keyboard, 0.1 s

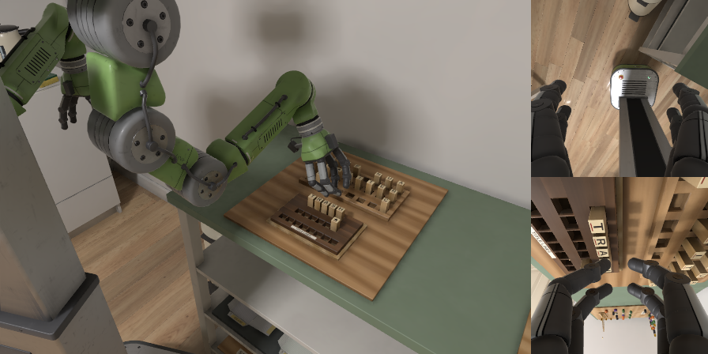R 162 572 749, 39 87 -29, 63 -3 77, 20, tips 18 -18 147, 18 18 147, -18 18 146, -18 -18 147. L -461 472 903, 0 100 0, 97 0 -24, 126, tips 18 74 147, 18 -74 147, -18 -74 147, -18 74 147. Base. Camera 665, -1 58 81, 100 2 0

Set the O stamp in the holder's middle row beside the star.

R> a1 w21
